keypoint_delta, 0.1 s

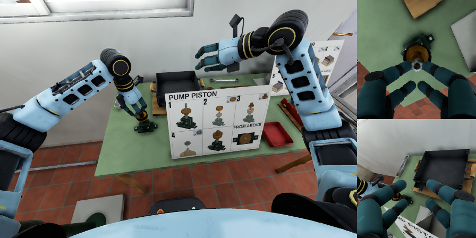R 87 232 420, -63 58 52, 77 44 46, 30, tips 19 -23 131, 19 23 131, -19 23 131, -19 -23 131. L -185 417 354, 0 100 0, 90 0 -43, 13, tips 19 15 130, 19 -14 130, -19 -9 129, -19 9 129. Base. Camera 1373, 0 80 60, 100 0 0

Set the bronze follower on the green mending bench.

R500500500497498498504502502t500500500i500500500m500500500r500500500 L500494500488500506512500494t500497499i500505498m500500500r500500500 B500500500
